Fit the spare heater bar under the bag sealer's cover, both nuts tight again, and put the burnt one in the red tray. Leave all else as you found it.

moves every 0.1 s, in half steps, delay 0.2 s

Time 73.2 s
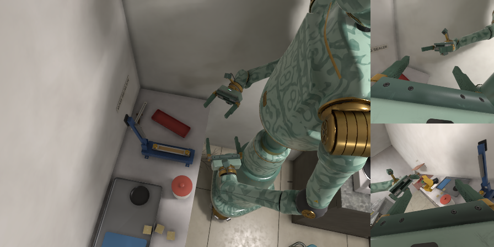C564 R540764395436507424430536562110e632715441 L545760362492507599600502508110e604713288

hold
B500502499
B500508498
B501515496
B501523494
B501530492
B501536491
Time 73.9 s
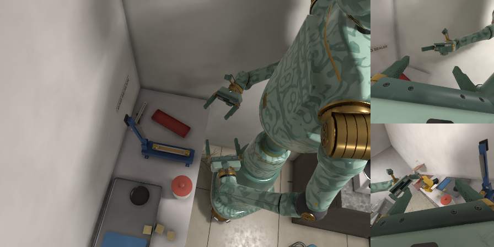C564 R539764392435507424431536563110e631715437 L544760360493507599600502507110e603713285

B502540489
B502543488
B502546488
B502547488
B502546488
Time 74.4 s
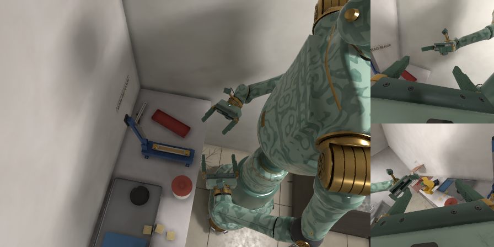C564 R536764374432507427433536565110e630715418 L540760341497507600600502503110e596713267

B502543488
B502541489
B501536490
B501531491
B501524493
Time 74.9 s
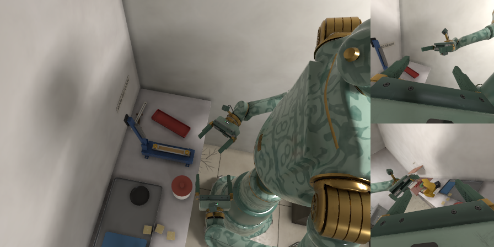C564 R532764354429507430436536568110e628715394 L534760321501507600600502499110e587713244

B501517496
B500509498
hold
hold
hold
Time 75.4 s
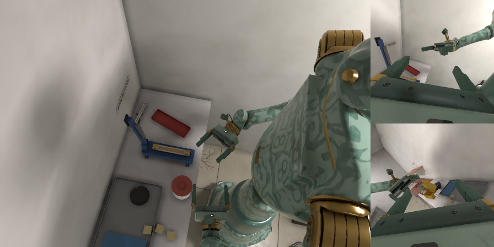C564 R529764346428508431437536569110e626715382 L531760313503507600600502497110e582713233

hold
hold
L499500498
R498496499
R491488498498496501500
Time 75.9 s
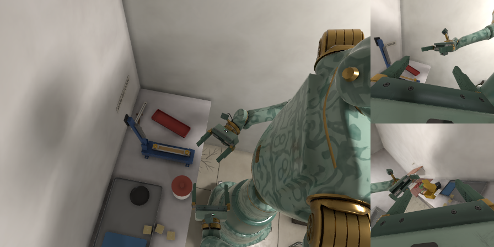C564 R530764347428507431437536569110e626715382 L532760313503507600600502497110e582713233

R479478493497492503500
R467468487495488504500
R457458481495484504500
R450448479494478502500
R446438478494474502500
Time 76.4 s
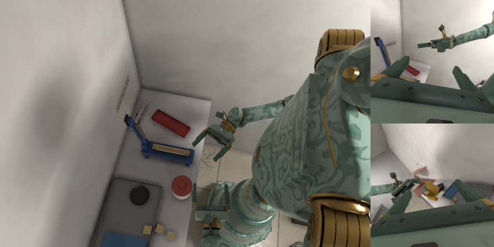C564 R524759345433504426432536564110e622716384 L532760314503507600600502497110e582713233

R445430476498472501500
R447424476499470498500
R449420475503466497500
R452420476509464493500
R457422481516466489500
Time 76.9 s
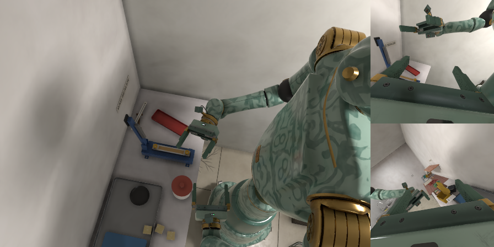C564 R510741338453502412419538544110e606715393 L532760314503507600600502497110e582713233

R461422488521468486500
R466426497527470484500e404442559
R469432507532476482500e407430560
R470438519540484480500e413420558
R471442531544492479500e422412556
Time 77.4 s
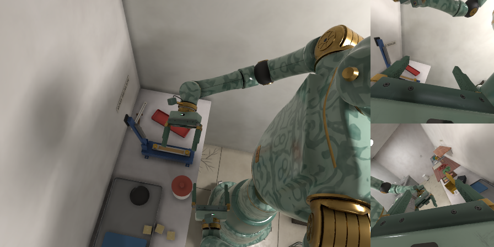C564 R499721335482523404413542526110e581706406 L532760314503507600600502497110e582713233

R469444544548502478500e430404553
R468442557550510479500e438396551
R468442570551518481500e449390548
R466440578548528484500e463388544
R467436587546536487500e474388539
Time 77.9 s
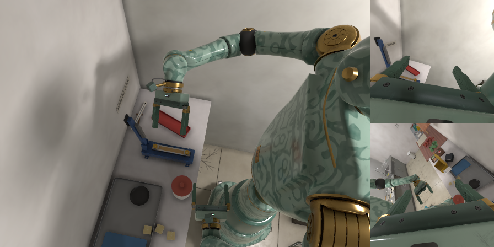C564 R491706347491563423422544545110e561682421 L532760314503507600600502497110e582713233

R469432594543542490500e485390535
R472428598540546495500e495390533
R476424598537550498500e504398528
R479422595532552501500e513406525
R487422591526550503500e518414520
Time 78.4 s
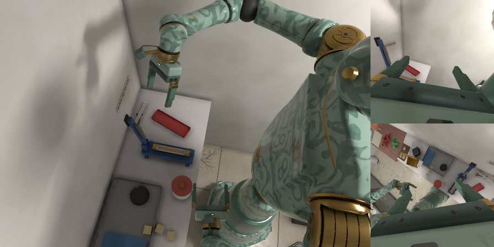C564 R482688371476588459451525583110e555652432 L532760314503507600600502497110e582713234

R491426586521548507500e521422517
R496428580517546508500e525432516
R500434571513542509500e524442512
R503440562511538509500e524452510
R505450553509532510500e523460508
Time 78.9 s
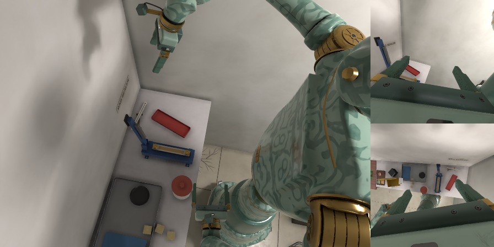C564 R480669394461592492492506600110e560631437 L532760314503507600600502497110e582713233

R504460543506526507500e518468505
R503468532504520505500e516474504
R504478520501512504500
R503490510501506502500
hold
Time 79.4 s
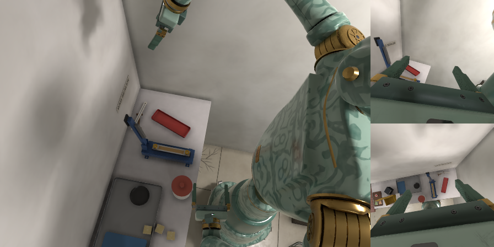C564 R481657406455589507517500599110e566621439 L532760314503507600600502497110e582713233

hold
hold
L499500502499500502500
L493502510495502510500
L481504522489506520500
R500498500 L468506532484508532500e465504510
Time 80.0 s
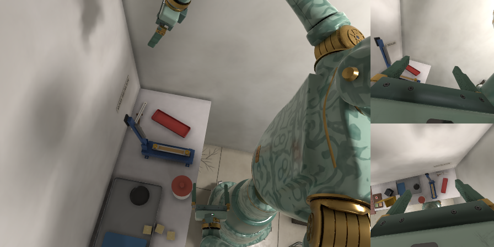C564 R481657407455589508519500598110e567620439 L531760314503508600600504497110e582713234

L449508542477510544500e453504511
L433506548473512558500e444502516
L417498553470514571500e438500522
L400484556468514584500e430496524
L383468556467512595500e426490523
